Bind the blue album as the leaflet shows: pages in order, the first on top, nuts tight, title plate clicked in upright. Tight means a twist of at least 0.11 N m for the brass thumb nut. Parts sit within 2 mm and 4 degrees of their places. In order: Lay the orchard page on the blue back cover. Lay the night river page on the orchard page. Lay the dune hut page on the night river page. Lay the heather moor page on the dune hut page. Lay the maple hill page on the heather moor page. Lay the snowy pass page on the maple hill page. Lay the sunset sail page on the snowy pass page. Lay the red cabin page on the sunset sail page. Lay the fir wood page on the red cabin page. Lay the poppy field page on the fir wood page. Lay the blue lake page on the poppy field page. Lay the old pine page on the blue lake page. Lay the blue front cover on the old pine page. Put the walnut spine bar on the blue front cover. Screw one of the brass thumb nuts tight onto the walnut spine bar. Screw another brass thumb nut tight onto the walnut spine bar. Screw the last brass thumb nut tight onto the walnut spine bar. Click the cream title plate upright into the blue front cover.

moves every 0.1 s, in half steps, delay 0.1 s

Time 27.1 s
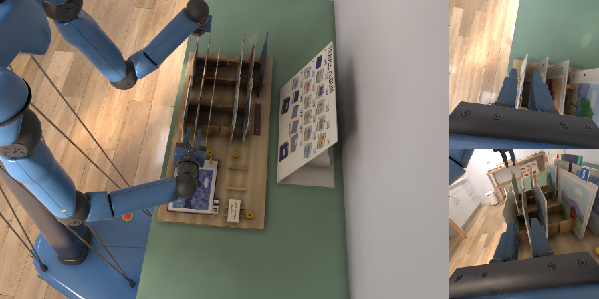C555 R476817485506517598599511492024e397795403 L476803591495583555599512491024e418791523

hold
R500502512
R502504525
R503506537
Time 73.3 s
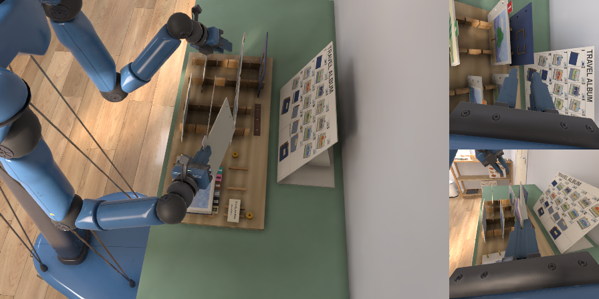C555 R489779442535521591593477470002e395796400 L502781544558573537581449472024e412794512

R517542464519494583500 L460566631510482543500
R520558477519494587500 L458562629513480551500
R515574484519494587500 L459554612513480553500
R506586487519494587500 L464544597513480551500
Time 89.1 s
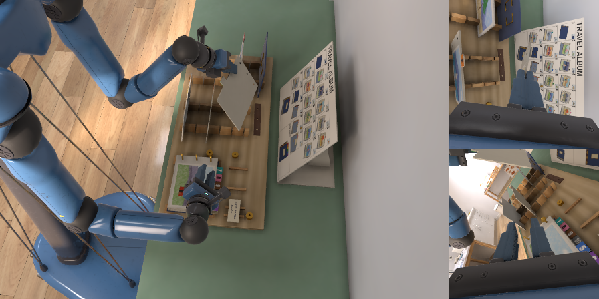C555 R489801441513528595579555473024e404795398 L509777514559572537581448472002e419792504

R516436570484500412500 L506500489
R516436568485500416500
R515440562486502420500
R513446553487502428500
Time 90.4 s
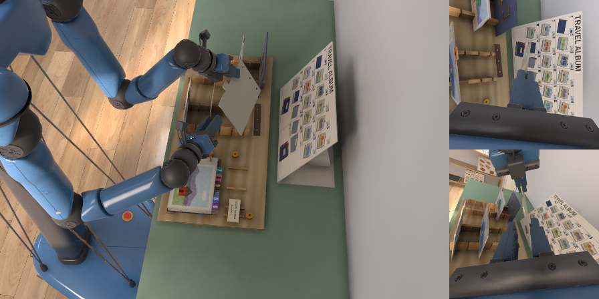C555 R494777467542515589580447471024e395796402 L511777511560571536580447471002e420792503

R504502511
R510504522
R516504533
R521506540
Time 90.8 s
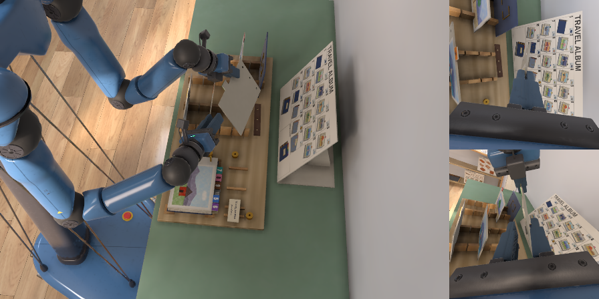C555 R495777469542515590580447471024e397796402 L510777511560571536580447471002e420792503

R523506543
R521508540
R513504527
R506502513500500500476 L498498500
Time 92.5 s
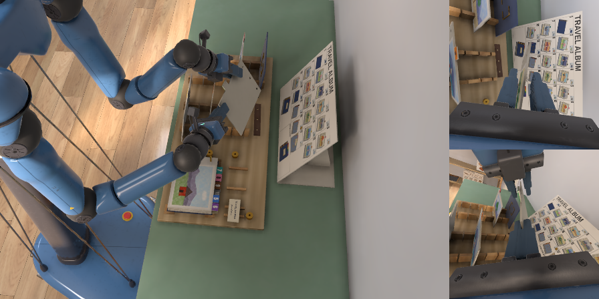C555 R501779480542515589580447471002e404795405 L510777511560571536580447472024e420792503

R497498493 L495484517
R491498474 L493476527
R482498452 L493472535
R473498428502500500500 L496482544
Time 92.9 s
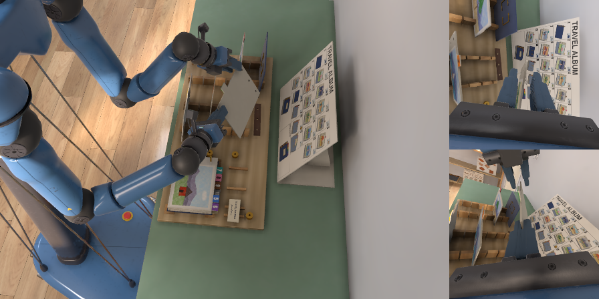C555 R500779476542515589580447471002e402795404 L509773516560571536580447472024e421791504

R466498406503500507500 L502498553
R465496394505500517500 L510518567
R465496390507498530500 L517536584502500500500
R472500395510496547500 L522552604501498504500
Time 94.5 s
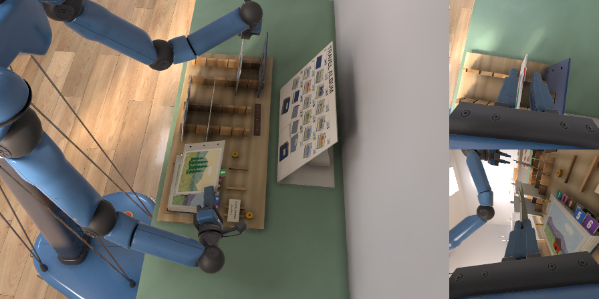C555 R489817430495509599525597492002e417791393 L519803587495584555599511492024e449774529

R477564502507498538500
R486544501504498521500
R494526501501500508500
R498514500
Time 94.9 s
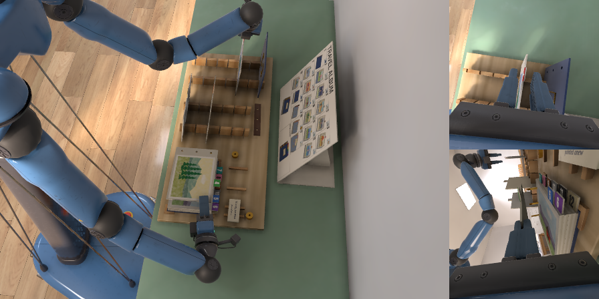C555 R485829430492502600501600498002e423789392 L519803587495584555599512491024e449774529

R498506500
hold
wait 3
R498500500
R498502498
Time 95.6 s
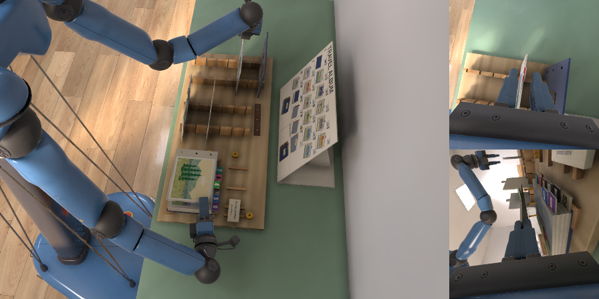C555 R485831430492503600500600497002e423789391 L519803587495583555599512491024e449774529

R498504498
R498506500
R500508500
R500510500
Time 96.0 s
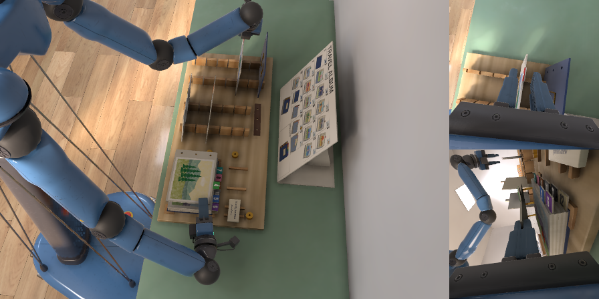C555 R485832430492503600500600497002e424789391 L519803587495583555599512491024e449774529

R500510500
R500510500
R498508500
R498504500
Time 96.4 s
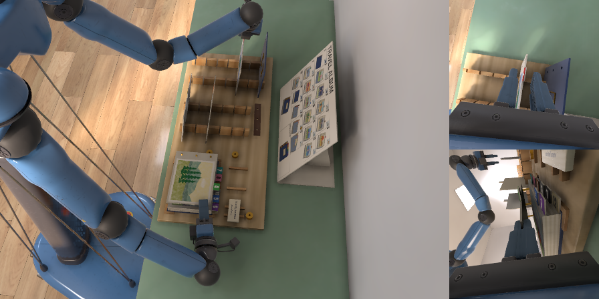C555 R485834430492503600500600497002e426788390 L519803587495583555599512491024e449774529

R500502500
hold
hold
hold
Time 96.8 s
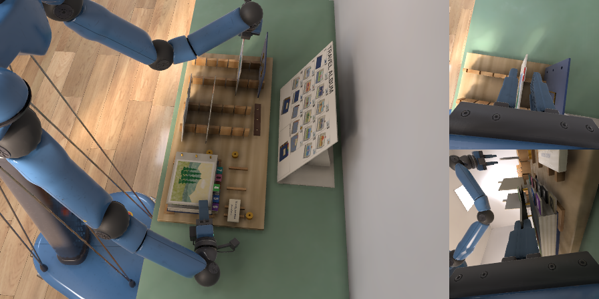C555 R485835430492503600500600497002e427787390 L519803587495583555599512491024e449774529

R500500500498500502500
R500500500494500501500
R498500502492500501500
R498502502492500501512
hold
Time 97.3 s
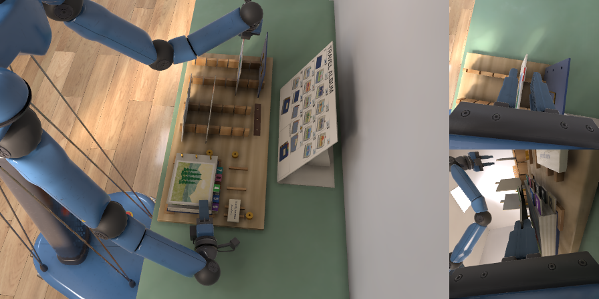C555 R485836430492506599500600493002e425788391 L519803587495583555599512491024e449774529

hold
hold
hold
hold
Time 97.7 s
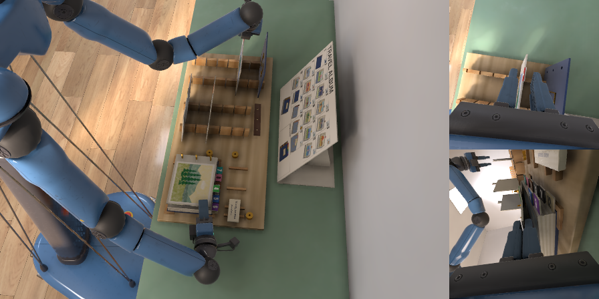C555 R485836430492509599500600491013e424789391 L519803587495583555599512491024e449774529

R501500496
R499500486
R497498473
R496498465
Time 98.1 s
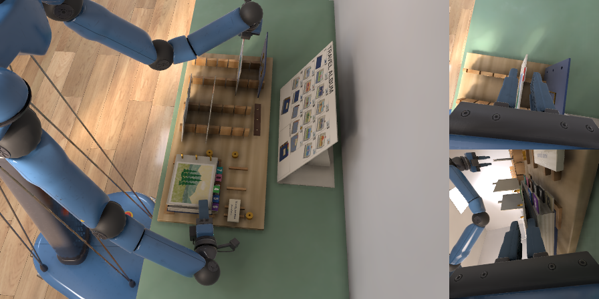C555 R485836430492509599500600491014e424788390 L519803587495583555599512491024e449774529

R497496463
R494484479499500496500
R491470504499498486510
R484458542498498469500
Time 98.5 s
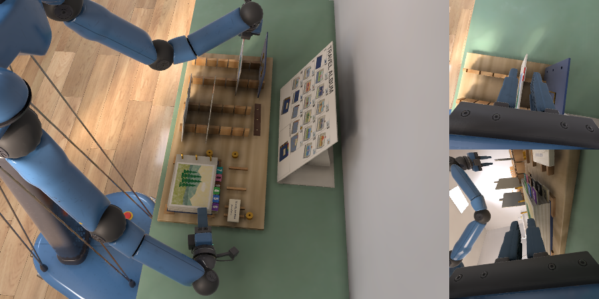C555 R484835422492509599500600491014e424788388 L519803587495583555599512491024e449774529

R478448577499498451500
R468444606498496435500
R465446622498496424500
R462460631499496416500
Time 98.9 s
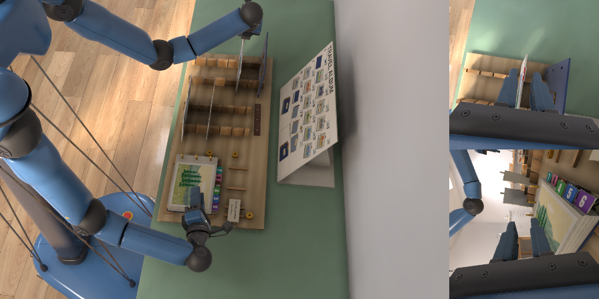C555 R479824438494515599536593488024e408794397 L519803587495583555599512491024e449774529

R461476635500494413500
R464488632499496416500
R467494622498496420500
R471496604498496433500
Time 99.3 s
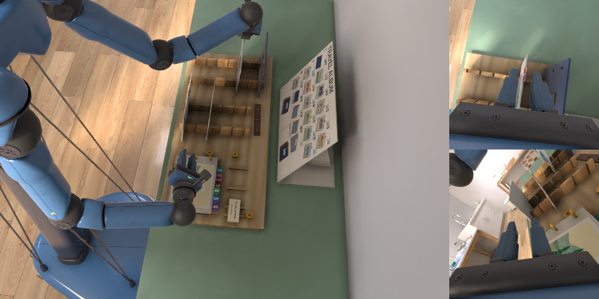C555 R472818464500518598580559490024e392796401 L519803587495583555599512491024e449774529

R477496583500498447500
R484498552500500465500
R491500525499500482500
hold
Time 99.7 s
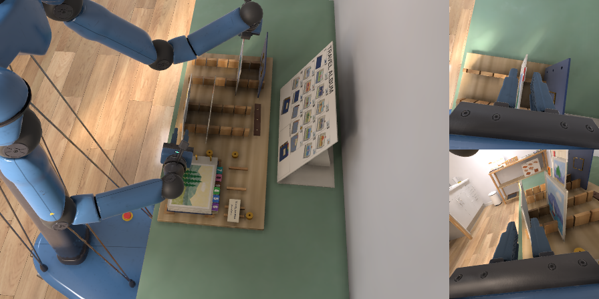C555 R466817485506518598598516492024e388796400 L519803587495583555599512491024e449774529

hold
hold
hold
R502502513
R504504525
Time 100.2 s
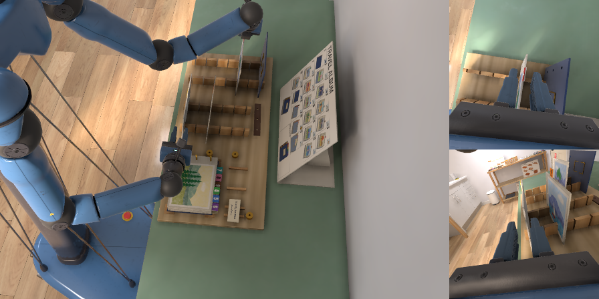C555 R465817486507518598599511491024e388796400 L519803587495583555599512491024e449774529

R503506537
R504508545
R504510545
R505510542
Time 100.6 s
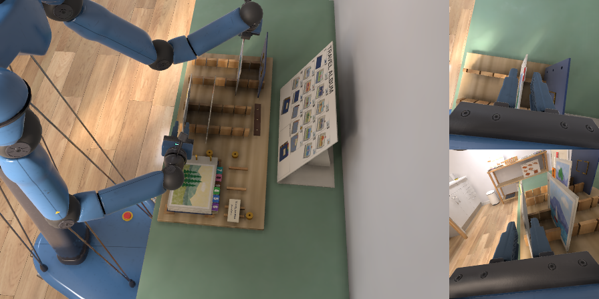C555 R466818494506517598599511492024e391796402 L519803587495583555599512491024e449774529

R503504527
R500502512500500500476
R499500504
hold
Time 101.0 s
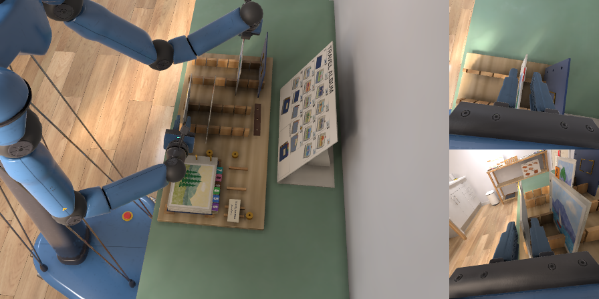C555 R467820501506517598599511492024e395796404 L519804587495584555599512491024e449774529

hold
R500500500
hold
R500498500
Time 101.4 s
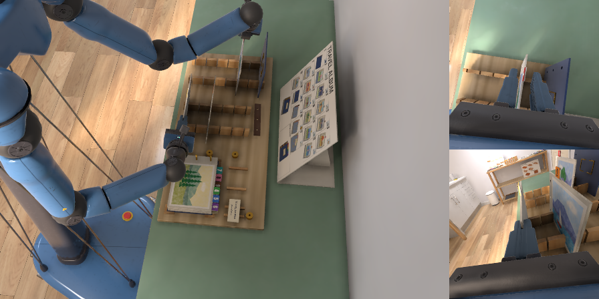C555 R467820501506517598599511491002e395796404 L519803587495583555599512491024e449774529

R502486500
R504470499
R505452495
R506438487
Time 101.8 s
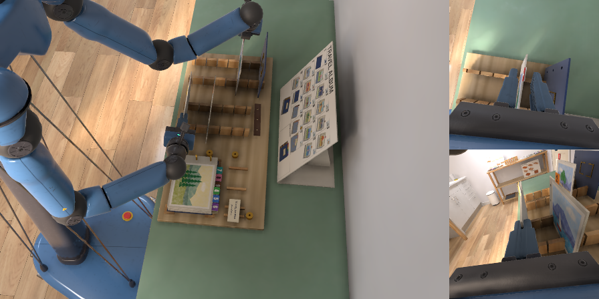C555 R467815501506518598599512492002e395796404 L519804587495583555599512491024e449774529

R505436464
R501444439
R495464416
R493482397
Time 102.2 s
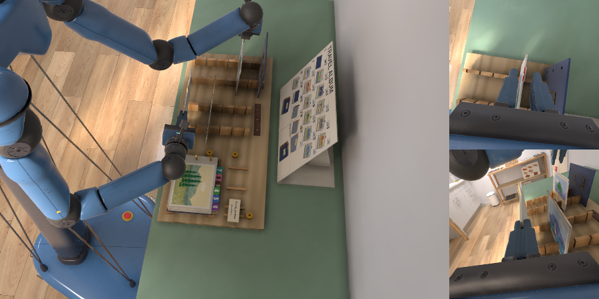C555 R468803491507518598599511491002e392796402 L519804587495584555599512491024e449774529

R489494382
R488500376
R488500376502500502500
R494500379501500506500
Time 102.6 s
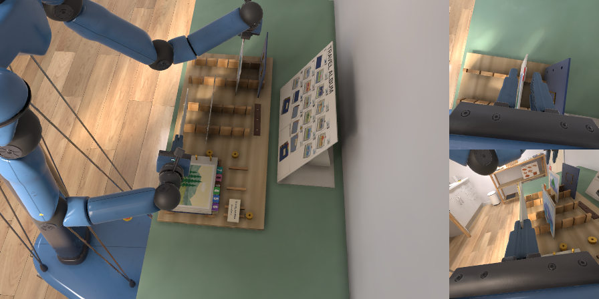C555 R466801464507518598599511491002e383796400 L519803587495583555599512491024e449774529

R506504389502500521500
R522508402504500535500
R536514423503500549500
R547522446505500562500
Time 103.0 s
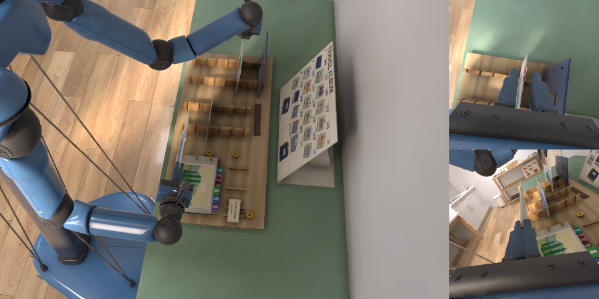C555 R469803440504517598595531491002e387796402 L519803587495584555599511491024e449774529

R551532467505502570500
R550542481505502574500
R545550486504502576500
R537556488504502576500
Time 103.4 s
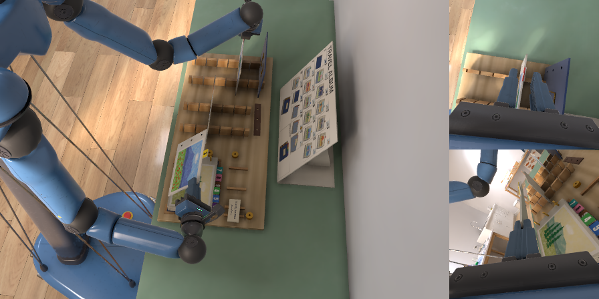C555 R480811434496513599564576493002e403795397 L519803587495583555599512491024e449774529

R525558488503502572500 L498500500
R516558491502502565500
R508552491502502553500
R501544494503502541500
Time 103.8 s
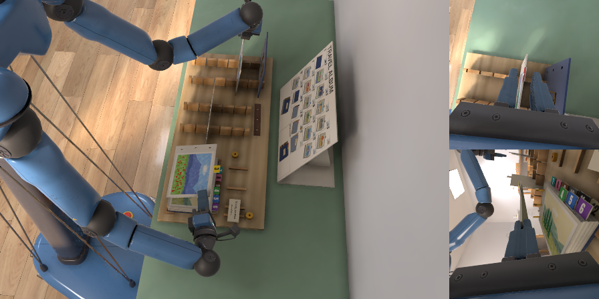C555 R485824431491506599516599495002e417791393 L519804587495583555599512491024e449774529

R498532498500502524500
R498520500500500510500
R500510500
R500504500500500500500
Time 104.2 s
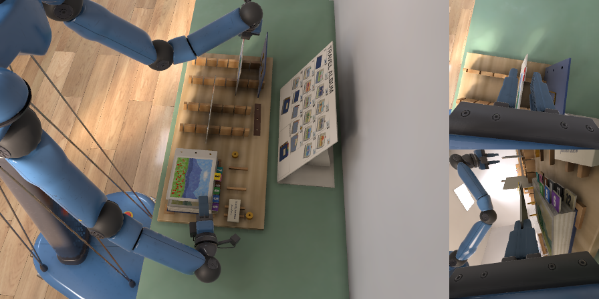C555 R485830431491504600500600496002e422789392 L519804587495583555599512491024e449774529

hold
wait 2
R500498498
hold
R500502498
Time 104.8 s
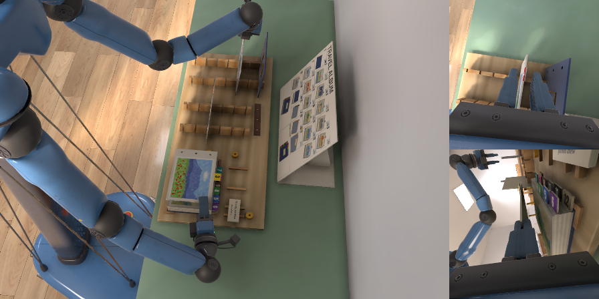C555 R485830430491504600500600496002e423789391 L519804587495583555599512491024e449774529

R498504498
R500506500
R500510500
R500512500
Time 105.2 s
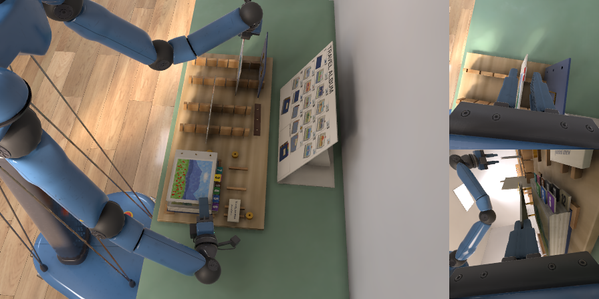C555 R485831430491504600500600496002e424789391 L519804587495583555599512491024e449774529

R500510500
R498510500
R498508500
R500504500
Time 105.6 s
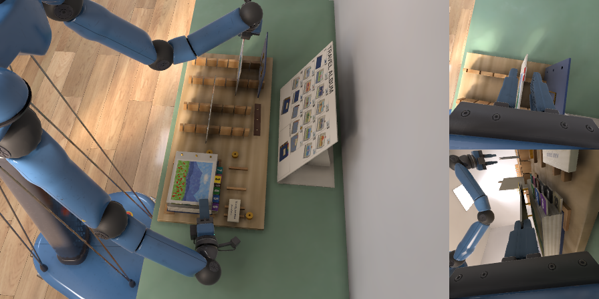C555 R485834430491504600500600496002e426788391 L519804587495583555599512491024e449774529

hold
hold
hold
R500500500498500500500
R500500500496500501500
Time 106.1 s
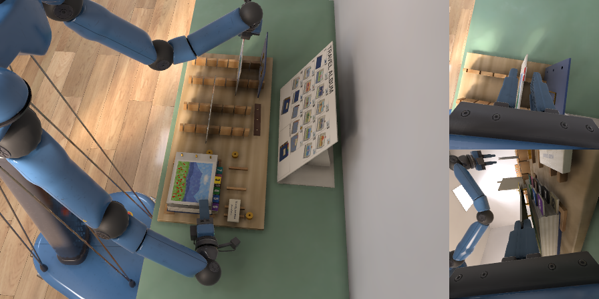C555 R485835430491504600500600496002e426788390 L519804587495583555599512491024e449774529

R500502502494500501500
R498502502492500501512
hold
R500500500
